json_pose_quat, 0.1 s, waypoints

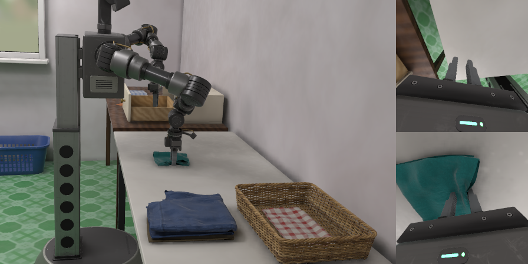R 362 -195 14, 0 7 -100, -1 -100 -7, 28. L 345 323 181, 0 0 -100, -35 -94 0, 21. Base. Camera -23 -2166 666, 24 94 -24, 97 -23 6
{"right": {"position": [0.362, -0.195, 0.014], "rotation": [0.037, -0.999, 0.006, 0.001], "gripper": 0.028}, "left": {"position": [0.345, 0.323, 0.181], "rotation": [0.002, 0.984, -0.176, 0.000], "gripper": 0.021}, "base": [0.000, 0.000, 0.000]}

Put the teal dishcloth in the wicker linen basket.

{"right": {"position": [0.362, -0.191, 0.013], "rotation": [0.036, -0.999, 0.006, 0.003], "gripper": 0.020}, "left": {"position": [0.346, 0.323, 0.180], "rotation": [0.002, 0.984, -0.178, 0.000]}}
